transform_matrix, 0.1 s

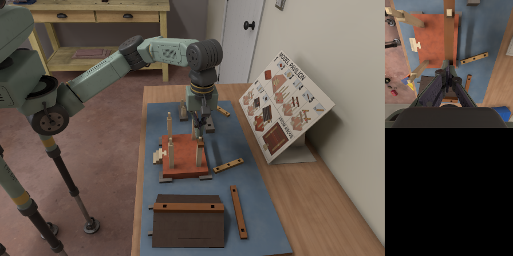R 714 -116 180, 0 0 -100, 100 1 0, 0. Base. Camera 614 -676 670, 11 76 -65, 99 -11 3
matrix: -0.006 1.000 0.001 0.714 1.000 0.006 0.000 -0.116 0.000 0.001 -1.000 0.180; gripper: 0.000
base: 0.000 0.000 0.000

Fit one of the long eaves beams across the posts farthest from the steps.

matrix: -0.006 1.000 0.004 0.714 1.000 0.006 0.000 -0.116 0.000 0.004 -1.000 0.185
